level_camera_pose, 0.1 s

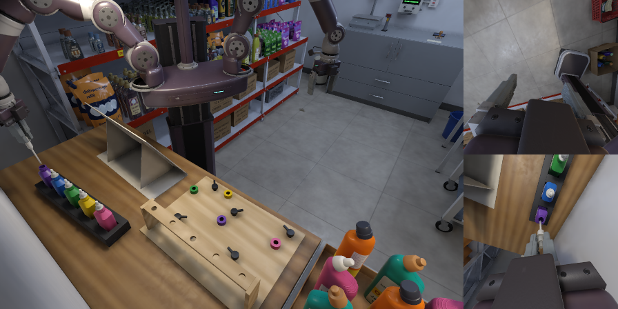R -696 501 695, 1 100 0, -8 0 -100, 13. L 383 466 1007, 0 100 0, -93 0 -36, 94. Base. Camera 762, 0 64 77, 100 -1 0
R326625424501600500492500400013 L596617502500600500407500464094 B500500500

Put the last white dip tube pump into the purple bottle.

R326628423501600500492500400000
